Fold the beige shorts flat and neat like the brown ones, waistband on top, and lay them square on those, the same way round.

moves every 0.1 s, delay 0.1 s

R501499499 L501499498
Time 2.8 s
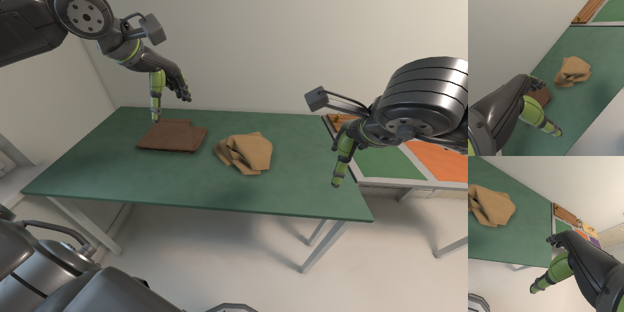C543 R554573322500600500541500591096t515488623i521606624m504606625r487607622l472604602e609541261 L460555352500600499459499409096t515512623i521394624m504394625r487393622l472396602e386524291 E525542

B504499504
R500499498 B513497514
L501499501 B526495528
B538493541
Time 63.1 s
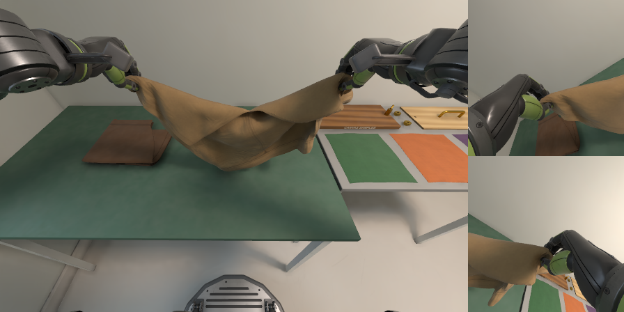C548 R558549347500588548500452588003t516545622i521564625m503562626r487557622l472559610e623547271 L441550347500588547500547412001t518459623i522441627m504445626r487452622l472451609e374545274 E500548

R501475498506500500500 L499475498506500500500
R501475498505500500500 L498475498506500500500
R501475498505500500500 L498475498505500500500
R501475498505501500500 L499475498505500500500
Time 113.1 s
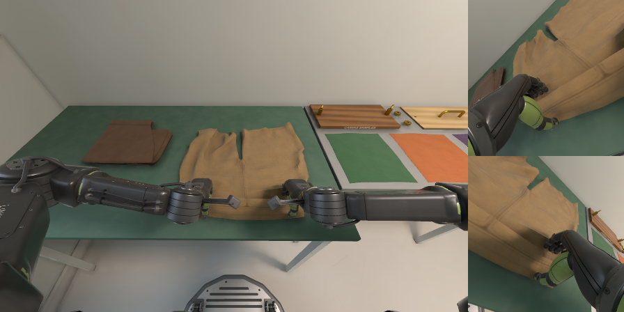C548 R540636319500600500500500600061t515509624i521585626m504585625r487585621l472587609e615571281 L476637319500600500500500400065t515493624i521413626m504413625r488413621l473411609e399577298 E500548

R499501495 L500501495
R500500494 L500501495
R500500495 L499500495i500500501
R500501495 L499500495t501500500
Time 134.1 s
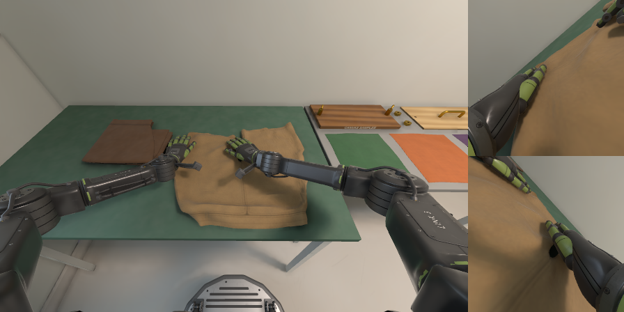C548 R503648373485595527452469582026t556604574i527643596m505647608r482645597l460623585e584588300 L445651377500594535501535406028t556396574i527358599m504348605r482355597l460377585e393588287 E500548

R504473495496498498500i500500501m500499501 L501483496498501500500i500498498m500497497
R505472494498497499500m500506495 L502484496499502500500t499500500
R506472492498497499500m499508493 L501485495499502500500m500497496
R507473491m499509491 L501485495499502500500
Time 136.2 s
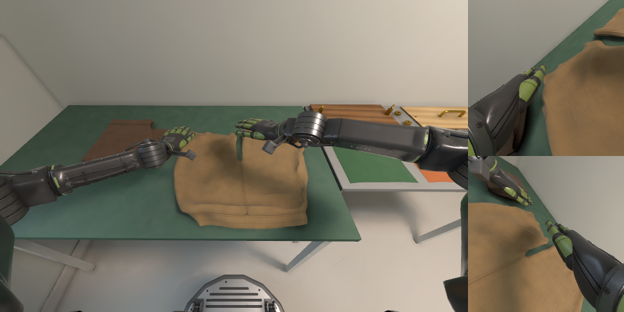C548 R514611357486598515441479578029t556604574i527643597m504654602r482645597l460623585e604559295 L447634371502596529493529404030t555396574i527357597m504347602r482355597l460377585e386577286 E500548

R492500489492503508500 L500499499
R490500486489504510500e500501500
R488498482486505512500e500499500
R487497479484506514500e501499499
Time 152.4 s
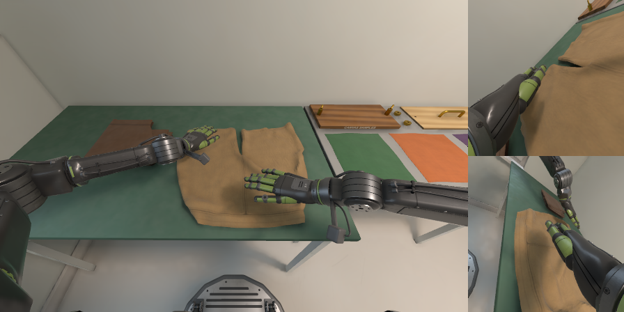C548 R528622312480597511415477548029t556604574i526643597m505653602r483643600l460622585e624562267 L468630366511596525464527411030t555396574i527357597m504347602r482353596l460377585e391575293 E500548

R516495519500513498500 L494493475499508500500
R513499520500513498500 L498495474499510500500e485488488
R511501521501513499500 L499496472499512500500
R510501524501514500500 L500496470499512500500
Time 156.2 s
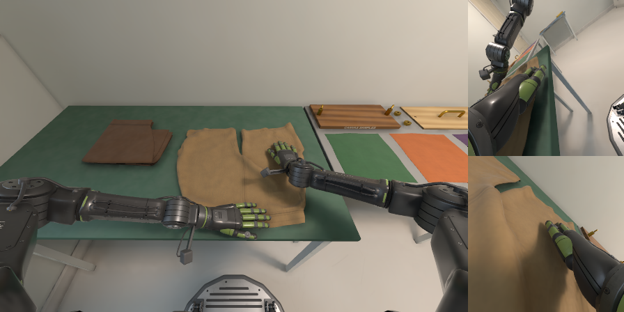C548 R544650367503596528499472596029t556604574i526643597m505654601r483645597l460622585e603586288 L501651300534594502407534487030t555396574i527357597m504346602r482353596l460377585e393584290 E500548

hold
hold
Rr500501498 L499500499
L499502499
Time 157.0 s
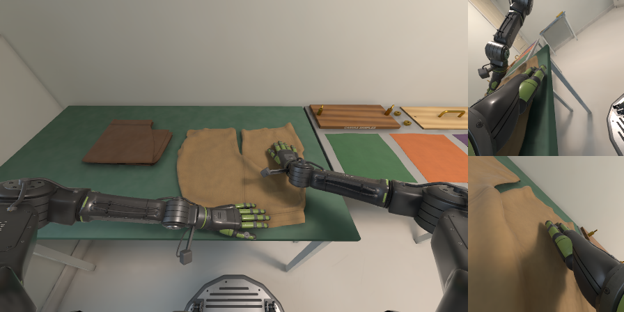C548 R544650367503596528499472596029t556604574i526643597m504654601r483643600l460622585e603586288 L501652300534594502407534488031t555396574i527356596m504345600r482353595l460377585e393584290 E500548

Rr499504494
Rr500503496 L499503498i500501502m500504505r500501501
Rr500502497 L499504498m500505506
Rr500501498 L499504499r500502502
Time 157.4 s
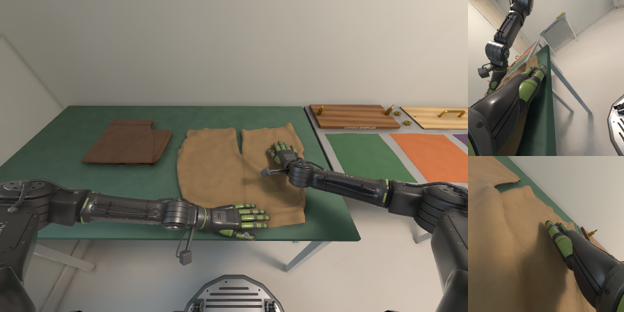C548 R544650367503596528499472596029t556604574i526643597m505654601r482644599l460622585e603586288 L501653300535594502407535488032t555396574i527355595m504344598r482353595l460377585e393585290 E500548

Li500503503m501506507r500504504
L499504499m501507508r501505504
Rr500503496 Li500503503m501507508
Lm501508508r500504504
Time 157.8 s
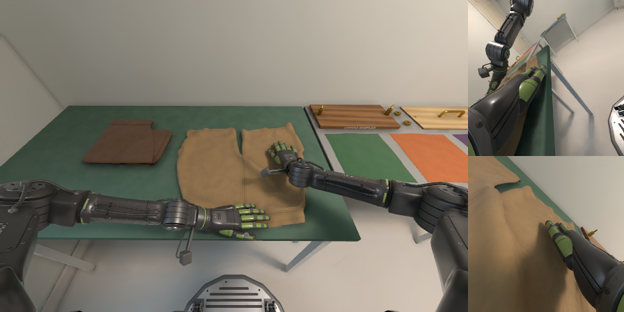C548 R544650367503596528499472596029t556604574i526643597m504654601r483643600l460622585e603586288 L501653300536593503408536488031t555396574i527356596m504344599r482354596l460377585e393585290 E500548

Rr499503495 L498505499499500503500i500503503m501508509r500504505
Rr499504494 Lm501508509
Rr499503496 Li501503503r500504505
Rr500502497 Lm501509509
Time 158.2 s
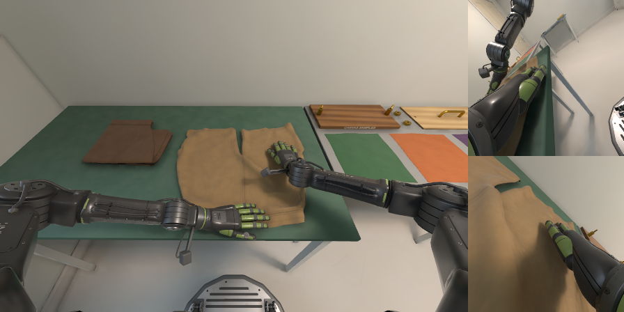C548 R544650367503596528499472596029t556604574i526643597m504654601r482644599l460622585e603586288 L501653300537593503408537488031t555396574i527357596m504345600r483355597l460377585e393585290 E500548

R500500499r500501498 Lm501509509
Li500502503m501509510
R500501499
Rr500503496 Lm500509510
R500501498m500499501 Lm500510510
Ri501500500r500503495
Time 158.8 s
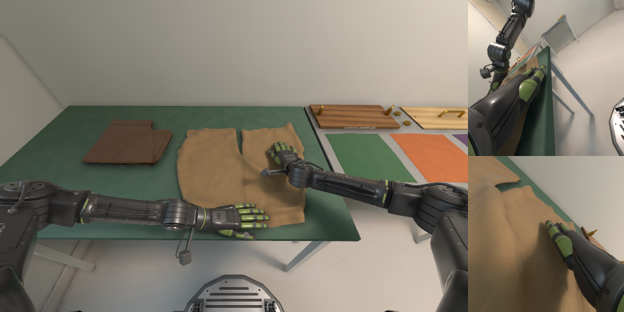C548 R544650367503596528499472596030t556604574i526643596m504654601r482644599l460622585e603586288 L501653300537593503408537488030t555396574i527357597m504345601r483355597l460377585e393585290 E500548

R500500499r500502496
Rm500498502r500502496 Lr500503504
Ri500500501m500498503r499502495 Lm501510510
Rr499503494 Lm501511511
Rr500501497
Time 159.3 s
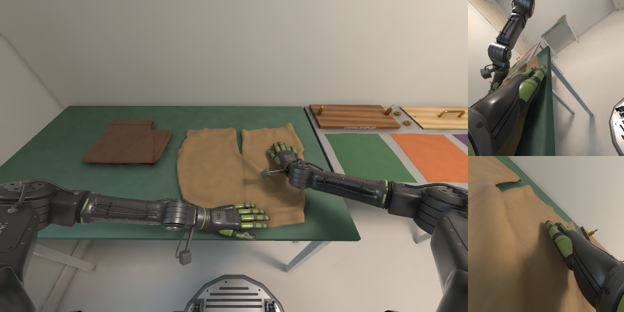C548 R544651367503596529499471596030t556604574i527644596m505654600r482646597l460622585e603587288 L501653300537593503408537488030t555396574i527357597m504346601r482355598l460377585e393585290 E500548

Rm499497503r500499502 Li500501502
Ri500499501m499497503
R500500500m500497504r500498503
R501501502m500497504 Li500500499
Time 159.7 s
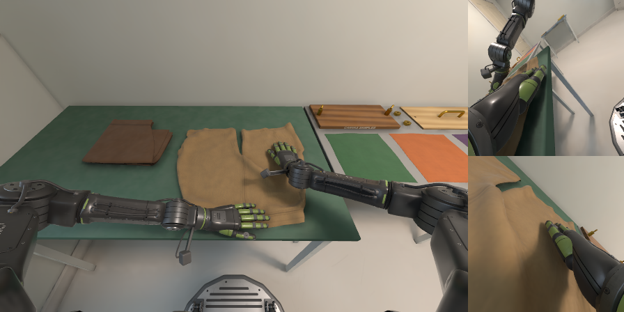C548 R544651367503596529499471596030t556604574i527644597m504654601r482646596l460622585e603587288 L501653300537593503408537488030t555396574i527357597m504346601r482355598l460377585e393585290 E500548

R501501504 Li500499499m500511511
R502501506 Li500501500
R503501507m500496504 Lm500512512r500503503
R503502509 Li500501500
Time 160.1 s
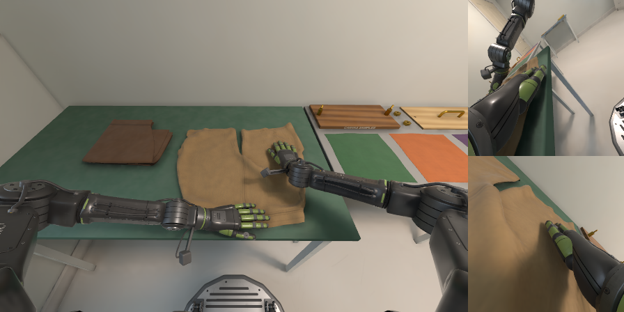C548 R544651369503596529499471596030t556604574i527643597m504654601r482645597l460622585e602587288 L501653300537593503408537488030t555396574i527356597m504346601r482355598l460377585e393585290 E500548

R504502510
R504502510499501501500 Lm501512512
R504502510
R504502510 Li500500501
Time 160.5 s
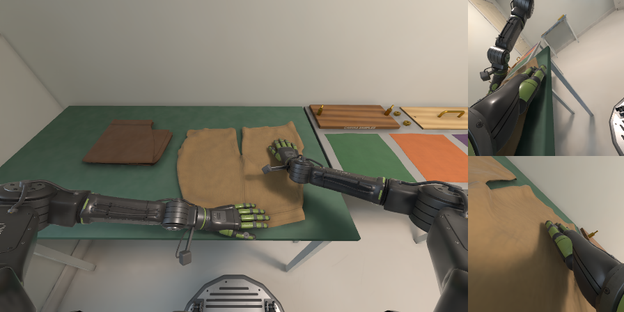C548 R545651373503595530499470595030t556604574i527644597m505654601r482645597l460622585e601587289 L501653300537593503408537488030t555396574i527357596m504346601r482355598l460377585e393585290 E500548

R504502510m499496505 Lm501513513
R504503509
R505503510
R504503510m499495505
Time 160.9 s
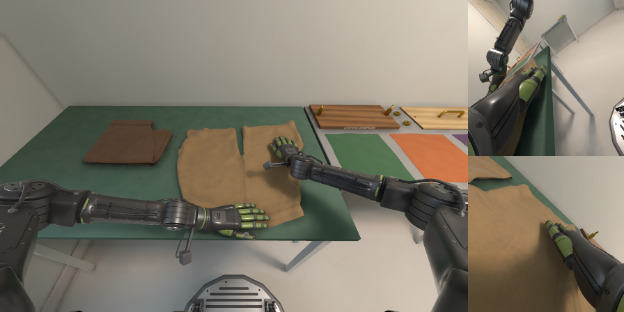C548 R547651377503595530499470595030t556604574i527644597m505654601r482645597l460622585e600587290 L501653300537593503408537488030t555396574i527356597m504346601r482355598l460377585e393585290 E500548

R505503510
R505503510498500501500
R505503511 Lm501514513r501502503
R505503511m498496504
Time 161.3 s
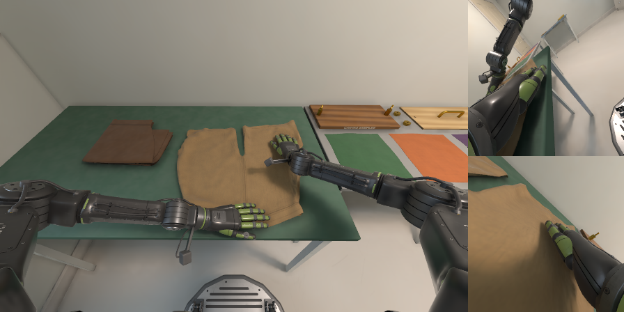C548 R548651381502595531499469595029t556604574i527643597m505653602r482645597l460622585e599587292 L501653301537593503408537488030t555396574i527356597m504346601r482355598l460377585e393585290 E500548

R504503510 Li500500499
R505503510498501500500m497496505 Li500500499r501502502
R506503511 Li500500499r501501501
R506503512i499499501 Li500500501m502514513r501502502
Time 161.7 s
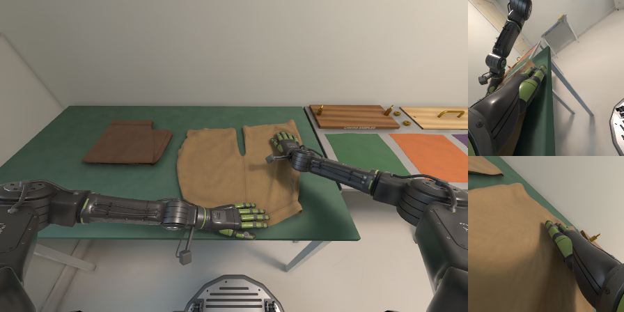C548 R549651386502595532499468595029t556604574i527643597m506653602r482645597l460622585e597587293 L501653301537593503408537488030t555396574i527357596m504346602r482355598l460377585e393585290 E500548

R506503512497501501500 Li500500501
R506504512m496497503
R507504512 Lm506514514
R507504512m495498502 Lr502503502
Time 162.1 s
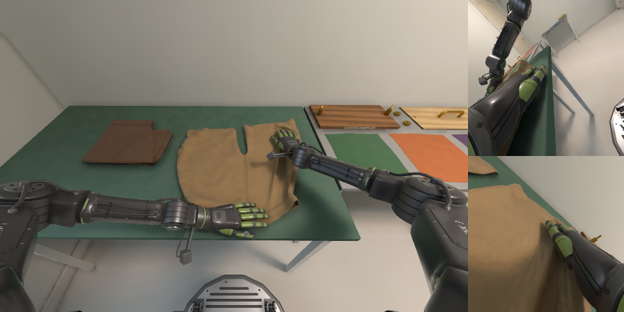C548 R550651390501594533498467594028t556604574i526643598m506652603r482645597l460622585e595587295 L501653301537593503408537487030t555396574i527356597m501347602r482355598l460377585e393585290 E500548

R507504512497502501500i501501500m494499502 Lm508514513
R507504512i501501499m493499501
R508504512 Lm510514513
R509504513m492500500
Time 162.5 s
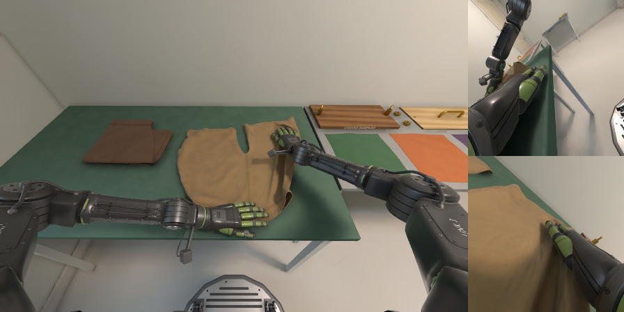C548 R551651394501594534498466594028t556604574i527643597m507652604r482645597l460622585e593588296 L501653302537593503408537486030t555396574i527357597m499347602r482355597l460377585e393585290 E500548

R509505513m491501499 Lm513514513r502503504
R509505512m490502498 L499506494m515514514
R509505511m490502497 Lm517515514
R509505510m489503497 Lm519515514
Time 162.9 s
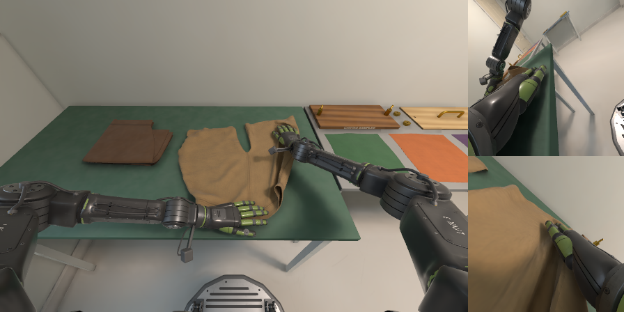C548 R552651398500594535497465594028t556604574i527644597m507651605r482645597l460622585e591588297 L501653302536593503408536485030t555396574i527357597m497346601r482355596l460377585e393586290 E500548

R508504508494503501500m488503496 Lm520516514
Lm513516513
Rm499498501 Lr498503504
Ri500498502m501498502 L499505496m507515512r497503504
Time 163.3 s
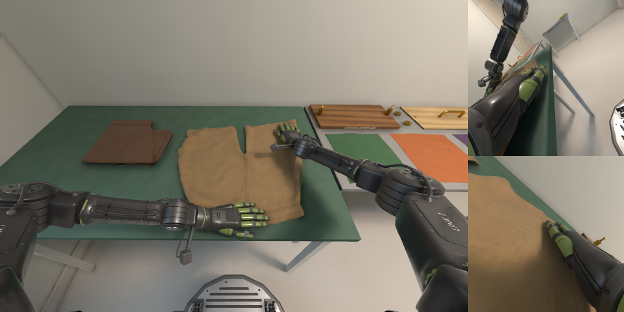C548 R554652400501595533499467595031t556604574i527645595m497655599r482645596l460622585e589587298 L501653301537593503408537486030t555396574i527357597m509347602r486355597l460377585e393586289 E500548

Rm502498503r501499502 Lm506514512r496503504
Rm504497504 Lm505513512r496503503
Ri500498503m504497504 Lm504513512r495502502
Rm505496504 Lm504512512
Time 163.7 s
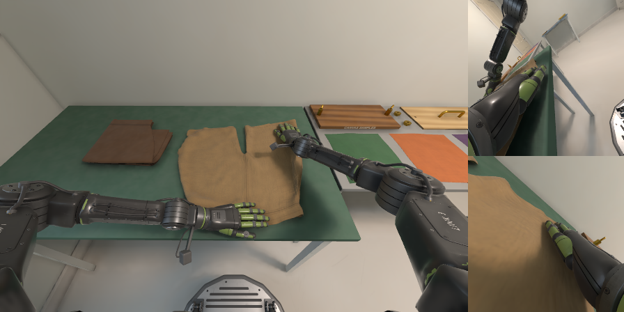C548 R555652400501595532500468595031t556604574i527644595m500655599r483646597l460622585e588586299 L501653301537593503408537487029t555396574i527357597m509348603r484356598l460377585e393585289 E500548

Ri499497503m505496505r500498502 Lm504512511r496502502
Ri499497503 Lm503512511
Rm504496505 Lm503512511
Lm502511510
R500502498m504496505r499499501 L499505497
